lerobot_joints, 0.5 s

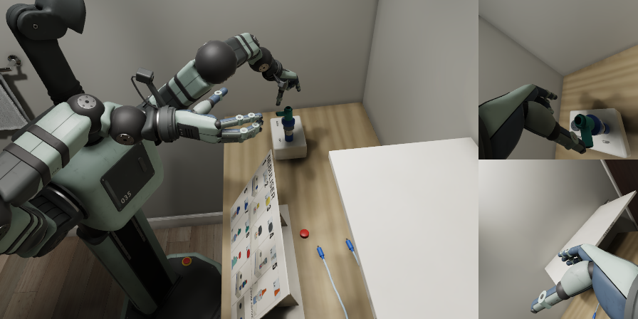R joints 145 22 94 120 64 27 85, 427 85 1379, 39 92 -2, 91 -39 -11, 81, tips 13 -10 103, 18 89 104, 3 90 105, -11 90 102. L joints 132 -6 -82 125 -40 1 30, 315 548 1063, 1 1 -100, -34 -94 -2, 60, tips 13 11 103, 13 -88 104, 5 -37 63, -8 -34 55. Torso joints 746. Base. Camera 717 -341 1755, -42 57 -70, 87 48 -12
{"right_j1.pos": 145.4, "right_j2.pos": 22.3, "right_j3.pos": 94.3, "right_j4.pos": 120.2, "right_j5.pos": 64.2, "right_j6.pos": 27.2, "right_j7.pos": 84.6, "right_grip.pos": 100, "right_thumb_x.pos": 12.5, "right_thumb_y.pos": -10.3, "right_thumb_z.pos": 103.3, "right_index_x.pos": 17.8, "right_index_y.pos": 89.0, "right_index_z.pos": 104.3, "right_middle_x.pos": 3.3, "right_middle_y.pos": 89.6, "right_middle_z.pos": 105.3, "right_ring_x.pos": -10.6, "right_ring_y.pos": 89.9, "right_ring_z.pos": 102.2, "left_j1.pos": 131.7, "left_j2.pos": -5.9, "left_j3.pos": -81.9, "left_j4.pos": 125.0, "left_j5.pos": -40.5, "left_j6.pos": 1.1, "left_j7.pos": 30.2, "left_grip.pos": 75, "left_thumb_x.pos": 12.9, "left_thumb_y.pos": 10.5, "left_thumb_z.pos": 103.3, "left_index_x.pos": 12.6, "left_index_y.pos": -88.0, "left_index_z.pos": 104.2, "left_middle_x.pos": 5.2, "left_middle_y.pos": -36.7, "left_middle_z.pos": 63.1, "left_ring_x.pos": -8.2, "left_ring_y.pos": -33.6, "left_ring_z.pos": 55.0, "t1.pos": 746.0, "forward.pos": 0.0, "left.pos": 0.0, "turn_left.pos": 0.0}

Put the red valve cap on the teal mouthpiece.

{"right_j1.pos": 145.4, "right_j2.pos": 22.2, "right_j3.pos": 94.3, "right_j4.pos": 120.3, "right_j5.pos": 64.3, "right_j6.pos": 27.2, "right_j7.pos": 84.7, "right_grip.pos": 100, "right_thumb_x.pos": 12.5, "right_thumb_y.pos": -10.3, "right_thumb_z.pos": 103.3, "right_index_x.pos": 17.8, "right_index_y.pos": 89.0, "right_index_z.pos": 104.3, "right_middle_x.pos": 3.3, "right_middle_y.pos": 89.6, "right_middle_z.pos": 105.3, "right_ring_x.pos": -10.6, "right_ring_y.pos": 89.9, "right_ring_z.pos": 102.2, "left_j1.pos": 143.8, "left_j2.pos": 5.8, "left_j3.pos": -84.4, "left_j4.pos": 117.1, "left_j5.pos": -53.3, "left_j6.pos": -7.5, "left_j7.pos": 12.9, "left_grip.pos": 50, "left_thumb_x.pos": 13.0, "left_thumb_y.pos": -4.2, "left_thumb_z.pos": 104.2, "left_index_x.pos": 12.7, "left_index_y.pos": -74.0, "left_index_z.pos": 105.4, "left_middle_x.pos": 5.1, "left_middle_y.pos": -36.2, "left_middle_z.pos": 62.2, "left_ring_x.pos": -8.2, "left_ring_y.pos": -33.6, "left_ring_z.pos": 55.1, "t1.pos": 746.0, "forward.pos": 0.0, "left.pos": 0.0, "turn_left.pos": 0.0}
